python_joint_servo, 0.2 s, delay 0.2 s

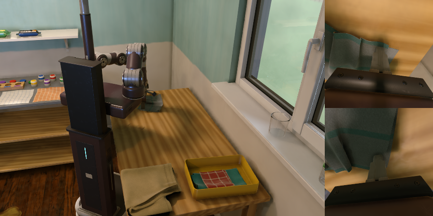R joints -18 44 47 78 22 3 -119, 427 -66 16, 13 6 -99, -90 -42 -14, 0. L joints -19 87 0 47 0 42 -35, 583 5 15, 6 -2 -100, 81 58 4, 0. Torso joints 749. Base. Camera -1283 -915 1074, 81 33 -49, 38 -92 1
right.servo_j([-0.315, 0.775, 0.818, 1.363, 0.380, 0.045, -2.071])
right.gripper.move(0.000)
left.servo_j([-0.338, 1.523, 0.003, 0.812, 0.002, 0.736, -0.611])
left.gripper.move(0.000)
torso.move(0.749)
base.move(0.000, 0.000, 0.000)

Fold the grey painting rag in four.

right.servo_j([-0.288, 0.831, 0.708, 1.440, 0.269, 0.068, -2.083])
left.servo_j([-0.337, 1.521, 0.006, 0.815, 0.003, 0.731, -0.612])
